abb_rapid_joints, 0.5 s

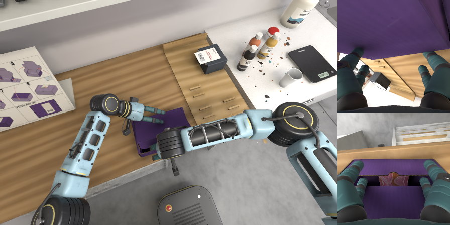R joints 82 11 -96 95 74 -83 -3, 427 37 986, 13 0 -99, 3 100 0, 103, tips 18 -60 131, 19 60 131, -19 59 131, -19 -61 131. L joints 66 25 -68 62 97 -72 -98, 582 61 998, -1 -58 -81, 57 66 -48, 101, tips 19 58 131, 19 -59 131, -19 -57 131, -19 57 131. Torso joints 797. Base. Camera 316 75 1638, 36 -13 -92, -31 -95 1
T_ROB_R: MoveAbsJ [82.0,11.2,-95.6,95.3,73.9,-83.1,-2.7], vmax, fine, tool0;
T_ROB_R: g_MoveTo 103.2;
T_ROB_R: Set_thumb [18.3,-59.7,131.3];
T_ROB_R: Set_index [18.6,59.7,131.4];
T_ROB_R: Set_middle [-18.6,59.4,131.3];
T_ROB_R: Set_ring [-18.6,-60.6,131.1];
T_ROB_L: MoveAbsJ [66.4,25.4,-67.6,62.1,97.2,-72.1,-97.8], vmax, fine, tool0;
T_ROB_L: g_MoveTo 101.1;
T_ROB_L: Set_thumb [18.6,57.8,131.1];
T_ROB_L: Set_index [18.6,-59.4,130.6];
T_ROB_L: Set_middle [-18.6,-56.7,131.3];
T_ROB_L: Set_ring [-18.6,57.1,131.4];
Set_torso [796.9];
Set_base [0.0,0.0,0.0];

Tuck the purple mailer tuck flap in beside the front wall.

T_ROB_R: MoveAbsJ [82.3,11.2,-96.5,97.5,71.4,-83.1,-0.1], vmax, fine, tool0;
T_ROB_R: g_MoveTo 103.8;
T_ROB_R: Set_thumb [18.4,-59.9,131.3];
T_ROB_R: Set_index [18.6,60.1,131.3];
T_ROB_R: Set_middle [-18.6,60.1,131.0];
T_ROB_R: Set_ring [-18.6,-60.3,131.0];
T_ROB_L: MoveAbsJ [66.8,26.8,-70.6,68.7,90.8,-68.8,-92.8], vmax, fine, tool0;
T_ROB_L: g_MoveTo 86.7;
T_ROB_L: Set_thumb [18.7,57.6,131.3];
T_ROB_L: Set_index [18.6,-55.7,131.3];
T_ROB_L: Set_middle [-18.6,-57.0,131.2];
T_ROB_L: Set_ring [-18.6,57.5,131.3];
Set_base [0.1,-0.2,0.0];
